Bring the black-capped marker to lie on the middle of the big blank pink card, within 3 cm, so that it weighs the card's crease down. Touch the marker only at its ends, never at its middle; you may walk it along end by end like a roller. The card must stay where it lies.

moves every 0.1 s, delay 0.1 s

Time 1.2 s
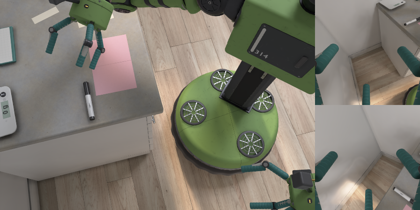C570 R452642328464540415407488534102e472682407 L544659259409541499489478597102e640690266

hold
R499505501500499499500
R497514501500498496500
R493530504501496492500
R489547507502493488483
R487561510503492485500
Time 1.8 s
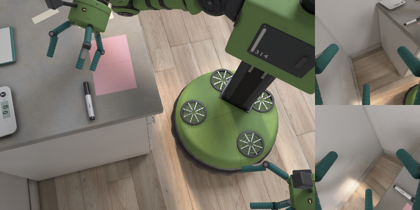C570 R451648328469542415405493531100e474686406 L544659259409541499489478597102e640690266

R487568511504491484475
R488571512505491483500
R489571512506491483476
R489571511507492484500
R490571509507492485477
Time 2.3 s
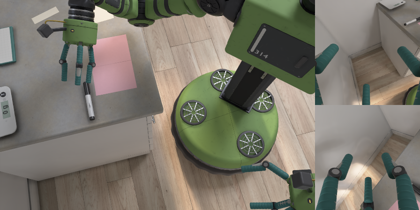C570 R446675333491552415403514519051e485700406 L544659259409541499489478597102e640690266

R491572506508493485500e512511501
R492572504509493486500e508508499
R495570499510494487500e504505496
R497565495510494489500e501503495
R500553491508495491500
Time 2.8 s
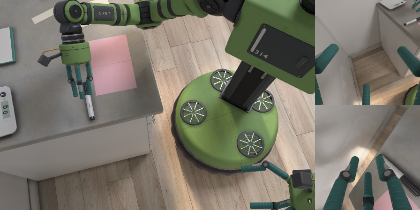C570 R442704334511561421406532511035e489705407 L544659259409541499489478597102e640690266

R501538490506497494500
R502523492504498496500
hold
hold
hold
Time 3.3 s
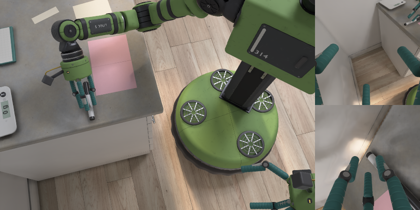C570 R443717331519565426408538510035e489705405 L544659259409541499489478597102e640690266

hold
R502505493
R505509486
R506514484500501500500
R505515486
R503513492
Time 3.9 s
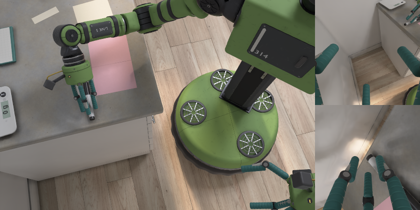C570 R444720328519565427408538510035e490707403 L544659259409541499489478597102e640690266

R501510496
hold
R500504499
hold
hold
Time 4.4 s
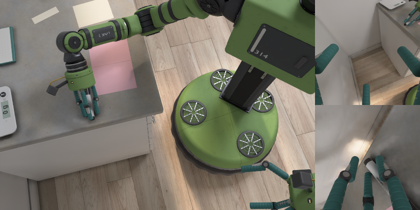C570 R444723326518565426408538511035e491708402 L544659259409541499489478597102e640690266

R500501500500500500465
hold
hold
hold
hold
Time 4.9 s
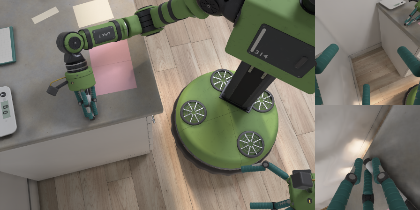C570 R444724326518565426408538511020e491708402 L544659259409541499489478597102e640690266

hold
R500495501
R501489503
R503479512500505500500
R507473522500510500500e512503516
R512474537500515500500e525508524
R515478548500519500500e536512528
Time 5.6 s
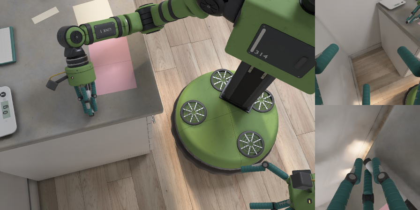C570 R445718329515565426409538515020e492708405 L544660259409541499489478597102e640690266

R517487556500521500500e546514531
R518495559500522499500e552514529
R518505558500521499500e556513524
R516511552501519499500e555511518
R512515540501515500500
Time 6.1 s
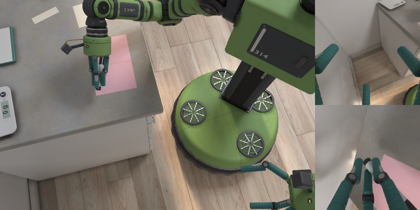C570 R452713350493565424416538540020e510713417 L544659259409541499489478597102e640690266

R507514526501511500500
R503511514
hold
hold
hold
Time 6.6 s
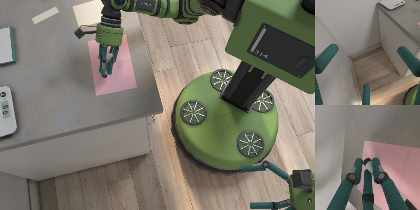C570 R455718361482565426423538552020e523716420 L544659259409541499489478597102e640690266

hold
R501506499
R500511499
R500514500
R500513500
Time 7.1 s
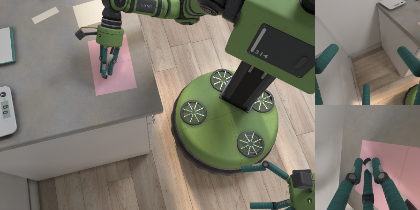C570 R455720361482565427424538552020e524716419 L544659259409541499489478597102e640690266

R500510500
R500507500
hold
hold
hold
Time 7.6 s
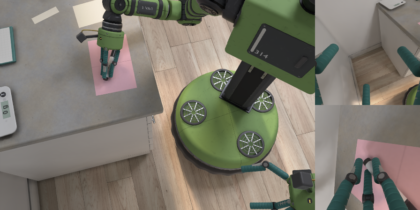C570 R455723361482565426424538552020e526716419 L544659259409541499489478597102e640690266

hold
R500500500500500500511
hold
hold
hold
R500498500
